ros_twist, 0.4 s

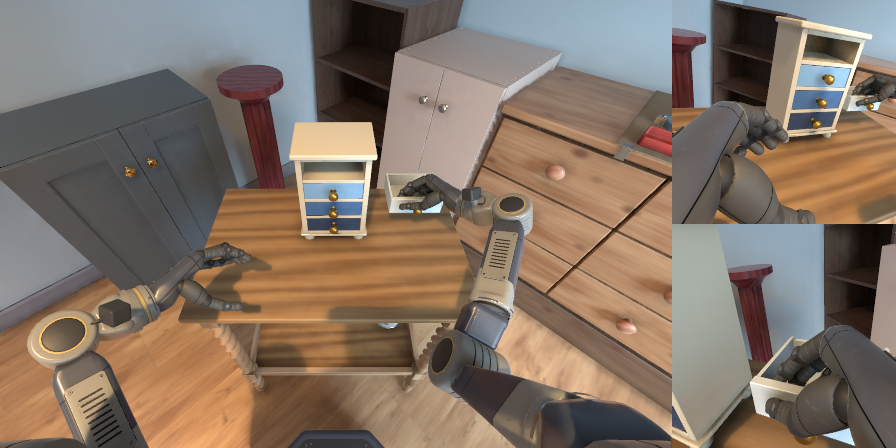R 636 -168 843, 13 75 -64, 95 8 29, 6, tips 17 37 125, 21 60 126, 4 56 125, -12 52 121, -27 54 109. L 393 176 880, 15 -79 -59, -96 3 -28, 73, tips 15 -3 125, 21 -90 125, 4 -91 126, -13 -91 122, -27 -93 108. Base. Head 0 48. Camera 112 0 1348, 67 0 -74, 0 -100 0

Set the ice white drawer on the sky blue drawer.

right_twist: {linear: {x: -0.093, y: -0.001, z: 0.149}, angular: {x: 0.00, y: -0.11, z: -0.01}}
right_gripper: {position: 0.000}
right_thumb: {thumb_x: 0.000, thumb_y: 0.000, thumb_z: 0.000}
right_index: {index_x: 0.000, index_y: 0.000, index_z: 0.000}
right_middle: {middle_x: 0.000, middle_y: 0.000, middle_z: 0.000}
right_ring: {ring_x: -0.003, ring_y: 0.003, ring_z: 0.001}
right_little: {little_x: 0.000, little_y: 0.000, little_z: 0.000}
left_twist: {linear: {x: 0.000, y: 0.000, z: 0.000}, angular: {x: 0.00, y: 0.00, z: 0.00}}
left_gripper: {position: 0.073}
left_thumb: {thumb_x: 0.000, thumb_y: 0.000, thumb_z: 0.000}
left_index: {index_x: 0.000, index_y: 0.000, index_z: 0.000}
left_middle: {middle_x: 0.000, middle_y: 0.000, middle_z: 0.000}
left_ring: {ring_x: 0.000, ring_y: 0.000, ring_z: 0.000}
left_little: {little_x: 0.000, little_y: 0.000, little_z: 0.000}
cmd_vel: {linear: {x: 0.000, y: 0.000}, angular: {z: 0.000}}
head: {pan: 0.00, tilt: 0.00}
